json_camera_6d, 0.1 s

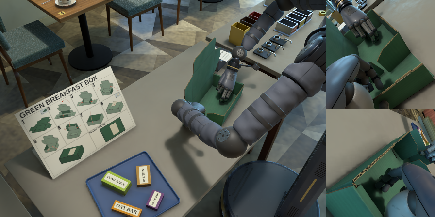R 301 -63 1518, -24 64 73, -27 68 -69, 47, tips 15 15 125, 24 76 125, 6 77 125, -9 40 66, -21 39 60. L 152 61 1357, 6 63 78, -59 65 -48, 14, tips 16 -19 107, 19 -53 107, 6 -43 74, -10 -40 66, -21 -39 59. Base. Camera 1071, 0 -69 -72
{"right": {"position": [0.301, -0.063, 1.518], "rotation": [0.932, 0.361, -0.005, -0.267, 0.677, -0.685], "gripper": 0.047, "thumb": [0.015, 0.015, 0.125], "index": [0.024, 0.076, 0.125], "middle": [0.006, 0.077, 0.125], "ring": [-0.009, 0.040, 0.066], "little": [-0.021, 0.039, 0.060]}, "left": {"position": [0.152, 0.061, 1.357], "rotation": [0.808, 0.423, -0.409, -0.585, 0.653, -0.481], "gripper": 0.014, "thumb": [0.016, -0.019, 0.107], "index": [0.019, -0.053, 0.107], "middle": [0.006, -0.043, 0.074], "ring": [-0.010, -0.040, 0.066], "little": [-0.021, -0.039, 0.059]}, "base": [0.000, 0.000, 0.000]}

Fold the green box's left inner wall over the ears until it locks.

{"right": {"position": [0.302, -0.050, 1.534], "rotation": [0.933, 0.359, -0.008, -0.273, 0.694, -0.666], "gripper": 0.063, "thumb": [0.019, 0.010, 0.125], "index": [0.026, 0.098, 0.125], "middle": [0.006, 0.078, 0.125], "ring": [-0.010, 0.040, 0.065], "little": [-0.021, 0.039, 0.059]}, "left": {"position": [0.146, 0.065, 1.357], "rotation": [0.809, 0.420, -0.412, -0.585, 0.653, -0.481], "gripper": 0.000, "thumb": [0.017, -0.036, 0.102], "index": [0.021, -0.042, 0.100], "middle": [0.006, -0.043, 0.072], "ring": [-0.010, -0.040, 0.063], "little": [-0.021, -0.039, 0.056]}, "base": [0.000, 0.000, 0.000]}
